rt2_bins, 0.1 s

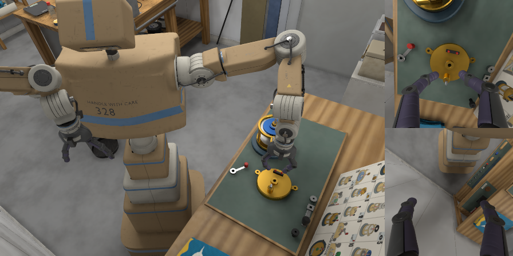R 265 -101 285, 0 0 -100, 0 100 0, 126, tips 0 -74 146, 0 74 147. L 248 532 120, -1 0 -100, 31 95 0, 39, tips 0 28 146, 0 -28 147. Base. Camera 824 284 999, -68 -5 -74, 2 100 -8

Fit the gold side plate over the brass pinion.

0 128 128 128 128 128 128 0 128 128 128 128 128 128 129 128 126 128 128 128 176 128 128 128 128 128 128 128 128 128
